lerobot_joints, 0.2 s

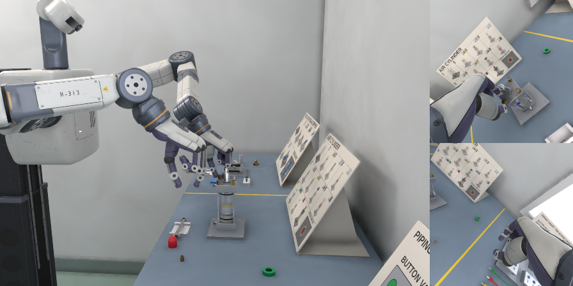R joints 129 83 -122 117 82 -61 26, 500 -370 273, 0 0 -100, 98 17 0, 12, tips 15 28 124, 16 66 126, 7 44 74, -10 40 66, -22 39 60. L joints 108 23 -118 111 58 -60 92, 537 22 176, 0 0 -100, -99 17 0, 2, tips 15 -34 124, 16 -59 126, 7 -45 63, -10 -43 56, -22 -42 51. Torso joints 710. Base. Camera 629 -1146 517, -9 98 -20, 100 9 -1
{"right_j1.pos": 129.4, "right_j2.pos": 82.8, "right_j3.pos": -121.7, "right_j4.pos": 116.8, "right_j5.pos": 82.2, "right_j6.pos": -60.9, "right_j7.pos": 26.4, "right_grip.pos": 12, "right_thumb_x.pos": 15.1, "right_thumb_y.pos": 27.8, "right_thumb_z.pos": 124.2, "right_index_x.pos": 15.5, "right_index_y.pos": 65.9, "right_index_z.pos": 125.6, "right_middle_x.pos": 6.5, "right_middle_y.pos": 43.6, "right_middle_z.pos": 73.8, "right_ring_x.pos": -10.3, "right_ring_y.pos": 40.3, "right_ring_z.pos": 65.6, "right_little_x.pos": -21.5, "right_little_y.pos": 39.0, "right_little_z.pos": 59.7, "left_j1.pos": 108.4, "left_j2.pos": 22.8, "left_j3.pos": -118.0, "left_j4.pos": 111.1, "left_j5.pos": 57.9, "left_j6.pos": -59.9, "left_j7.pos": 92.4, "left_grip.pos": 3, "left_thumb_x.pos": 15.3, "left_thumb_y.pos": -34.3, "left_thumb_z.pos": 124.3, "left_index_x.pos": 15.9, "left_index_y.pos": -58.6, "left_index_z.pos": 125.8, "left_middle_x.pos": 6.8, "left_middle_y.pos": -44.9, "left_middle_z.pos": 63.1, "left_ring_x.pos": -10.0, "left_ring_y.pos": -42.6, "left_ring_z.pos": 55.9, "left_little_x.pos": -21.9, "left_little_y.pos": -41.7, "left_little_z.pos": 50.7, "t1.pos": 710.0, "forward.pos": 0.0, "left.pos": 0.0, "turn_left.pos": 0.0}

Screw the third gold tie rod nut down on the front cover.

{"right_j1.pos": 129.3, "right_j2.pos": 82.9, "right_j3.pos": -121.7, "right_j4.pos": 116.7, "right_j5.pos": 82.2, "right_j6.pos": -60.8, "right_j7.pos": 26.2, "right_grip.pos": 12, "right_thumb_x.pos": 15.0, "right_thumb_y.pos": 27.7, "right_thumb_z.pos": 124.2, "right_index_x.pos": 15.4, "right_index_y.pos": 65.8, "right_index_z.pos": 125.5, "right_middle_x.pos": 6.5, "right_middle_y.pos": 43.1, "right_middle_z.pos": 73.3, "right_ring_x.pos": -10.3, "right_ring_y.pos": 40.3, "right_ring_z.pos": 65.7, "right_little_x.pos": -21.2, "right_little_y.pos": 39.0, "right_little_z.pos": 59.7, "left_j1.pos": 107.0, "left_j2.pos": 17.2, "left_j3.pos": -115.9, "left_j4.pos": 108.2, "left_j5.pos": 61.4, "left_j6.pos": -73.8, "left_j7.pos": 109.0, "left_grip.pos": 11, "left_thumb_x.pos": 15.3, "left_thumb_y.pos": -30.1, "left_thumb_z.pos": 124.3, "left_index_x.pos": 14.9, "left_index_y.pos": -64.2, "left_index_z.pos": 125.8, "left_middle_x.pos": 6.8, "left_middle_y.pos": -44.9, "left_middle_z.pos": 66.1, "left_ring_x.pos": -10.0, "left_ring_y.pos": -40.6, "left_ring_z.pos": 58.4, "left_little_x.pos": -21.4, "left_little_y.pos": -39.7, "left_little_z.pos": 52.7, "t1.pos": 710.3, "forward.pos": 0.0, "left.pos": 0.1, "turn_left.pos": 0.0}
